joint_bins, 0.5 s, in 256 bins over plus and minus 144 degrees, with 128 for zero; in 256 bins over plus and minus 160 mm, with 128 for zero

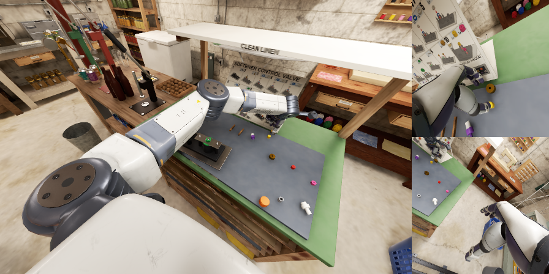R joints 72 111 -23 139 -69 86 -141, 291 -346 1195, 0 0 -100, 100 0 0, 96, tips 15 -12 123, 21 106 124, 4 106 125, -13 107 122, -28 104 102. L joints 88 9 -107 52 63 -62 75, 754 82 902, -1 0 -100, -94 -33 1, 48, tips 15 -15 125, 24 -78 126, 6 -79 125, -10 -40 66, -21 -39 59. Torso joints 691. Base. Head 37 47. Camera 115 47 1403, 54 41 -73, 60 -80 0

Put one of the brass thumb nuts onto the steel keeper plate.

128 128 128 128 128 128 128 255 128 128 128 128 128 128 128 128 128 128 128 128 128 128 128 127 125 129 122 128 129 126 128 128 128 128 128 128 128 128 128 128 128 128 128 128 128 128 128 128 128 128 128 128
